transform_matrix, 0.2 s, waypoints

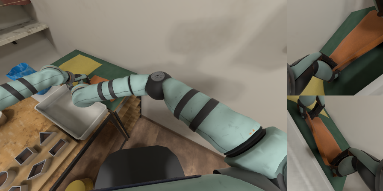R 468 159 13, 0 -7 -100, 93 -36 3, 0, tips 14 37 102, 18 48 105, 3 48 104. L 582 306 13, 5 4 -100, -87 49 -2, 0, tips 14 -36 102, 18 -47 105, 3 -46 104. Base. Camera 146 -6 497, 55 -7 -83, -11 -99 2
right matrix: 0.364 0.931 0.001 0.468 0.929 -0.363 -0.069 0.159 -0.064 0.026 -0.998 0.013; gripper: 0.000; thumb: 0.014 0.037 0.102; index: 0.018 0.048 0.105; middle: 0.003 0.048 0.104
left matrix: -0.489 -0.871 0.049 0.582 -0.870 0.491 0.043 0.306 -0.062 -0.022 -0.998 0.013; gripper: 0.000; thumb: 0.014 -0.036 0.102; index: 0.018 -0.047 0.105; middle: 0.003 -0.046 0.104
base: 0.000 0.000 0.000

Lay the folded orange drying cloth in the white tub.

right matrix: 0.364 0.931 0.001 0.468 0.929 -0.363 -0.069 0.158 -0.064 0.026 -0.998 0.015; thumb: 0.015 0.048 0.097; index: 0.017 0.037 0.101; middle: 0.004 0.043 0.102
left matrix: -0.489 -0.871 0.049 0.582 -0.870 0.491 0.043 0.306 -0.062 -0.021 -0.998 0.015; thumb: 0.015 -0.048 0.097; index: 0.017 -0.038 0.101; middle: 0.004 -0.044 0.103
